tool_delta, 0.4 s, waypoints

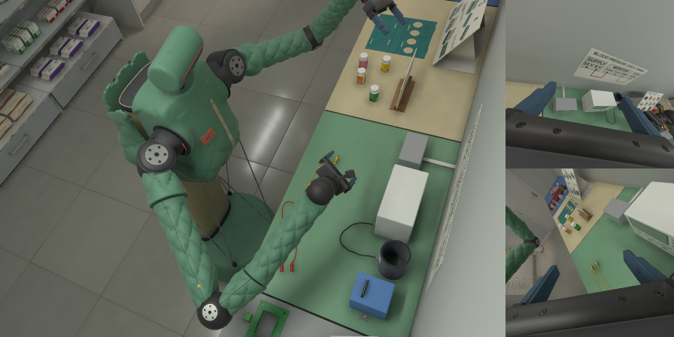R 103 1330 854, 41 52 75, 57 49 -65, 110. L 331 1096 1274, 52 45 -73, -66 -33 -68, 110. Base. Camera 1649, -13 83 55, 99 16 0

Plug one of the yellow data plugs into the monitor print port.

R421519586507491535500 L500500500500500500500 B500500500
